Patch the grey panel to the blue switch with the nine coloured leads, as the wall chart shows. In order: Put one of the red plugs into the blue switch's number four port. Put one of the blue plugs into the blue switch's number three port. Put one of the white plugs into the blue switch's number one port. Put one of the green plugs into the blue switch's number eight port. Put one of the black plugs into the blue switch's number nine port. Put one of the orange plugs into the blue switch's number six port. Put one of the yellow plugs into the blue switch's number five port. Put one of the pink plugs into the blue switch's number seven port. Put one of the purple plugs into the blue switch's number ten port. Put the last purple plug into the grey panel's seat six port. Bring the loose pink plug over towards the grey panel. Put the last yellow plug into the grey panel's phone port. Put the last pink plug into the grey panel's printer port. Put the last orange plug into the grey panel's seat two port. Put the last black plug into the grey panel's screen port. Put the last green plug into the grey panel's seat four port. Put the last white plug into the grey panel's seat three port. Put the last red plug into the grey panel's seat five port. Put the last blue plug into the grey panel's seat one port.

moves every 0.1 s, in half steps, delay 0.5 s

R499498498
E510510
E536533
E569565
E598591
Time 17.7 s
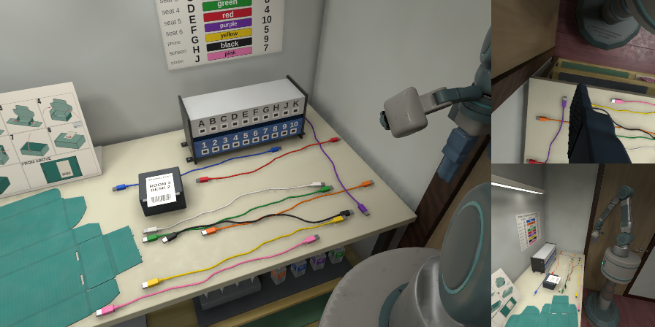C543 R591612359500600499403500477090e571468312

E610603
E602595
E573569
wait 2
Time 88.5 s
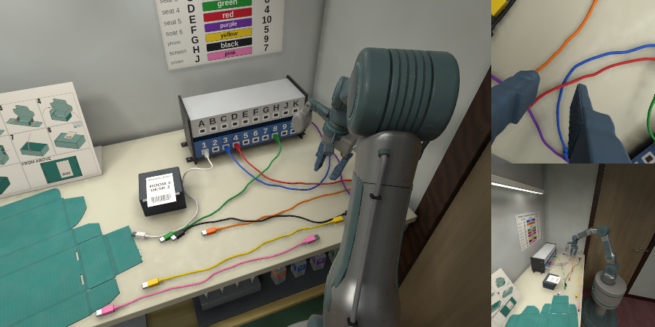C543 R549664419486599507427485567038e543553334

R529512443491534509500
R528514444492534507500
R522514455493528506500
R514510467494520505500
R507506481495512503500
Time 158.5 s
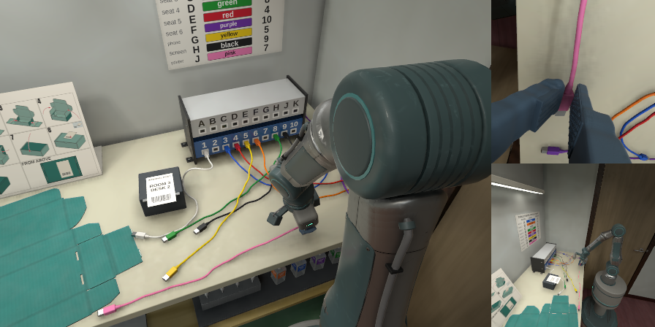C543 R533675380521594526472481594012e531543303

R502498499
hold
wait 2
R500480500
R499458506500496500500
R495434521500488500500
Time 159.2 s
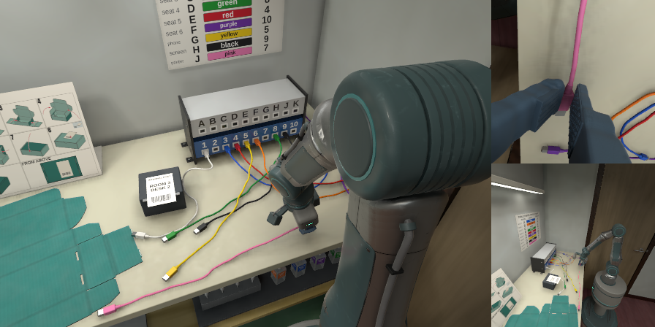C543 R533675380521594526471481594012e531543303

R490426541502478500500
R488440557502468501500
R486462567504462501500
R484482571504462502500
R484492568504462502500
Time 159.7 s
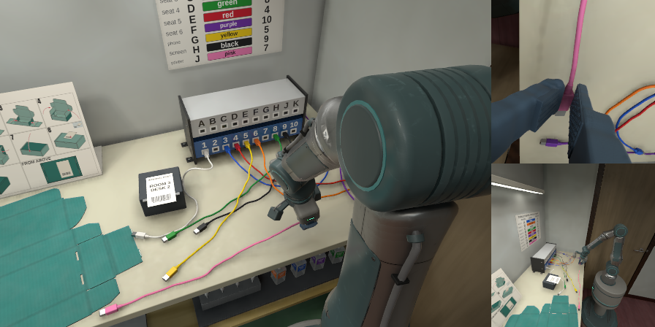C543 R533670381521594526469481593012e532542299

R486498568503460502500
R484500569503460502500
R484500569503460502500
R483500569504460504500
R484500567506460503500
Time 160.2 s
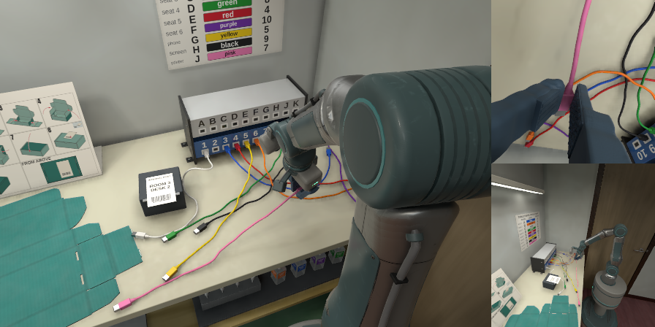C543 R529659398511594532443479580012e532543300

R484500565504460502500
R483500566501460502500
R484500566502462503500
R482502565502462504500
R482502564503460503500
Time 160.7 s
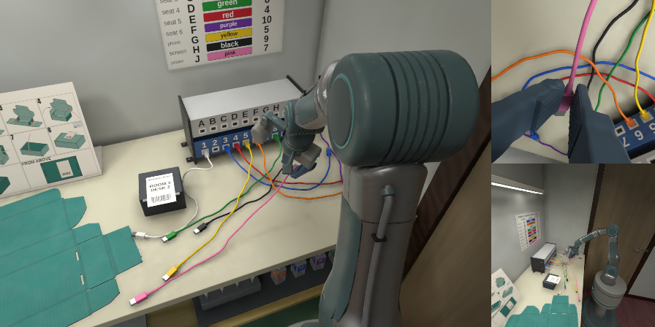C543 R524660417496593535419476554012e532545314

R484506563503460503500
R486510562501460504500
R485518558501460504500
R484524554500462504500
R484530551502462504500
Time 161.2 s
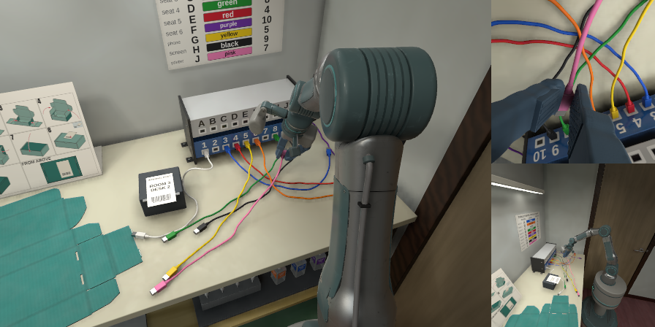C543 R520661435481593532406473522012e533551330

R485534548502462502500
R486532541502468502500
R487528532500476502500
R489518524
R491510520502496501500
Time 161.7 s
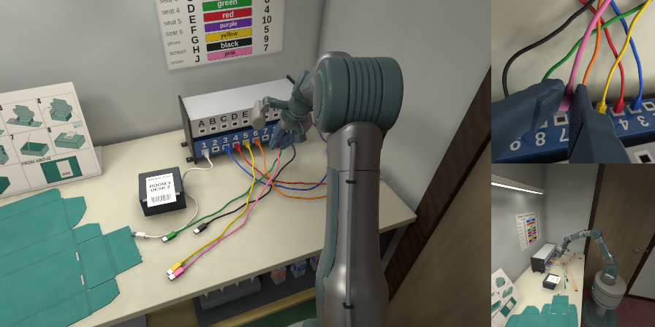C543 R516666451468592523405470487012e535562349

R495502511502498501500
hold
hold
hold
hold
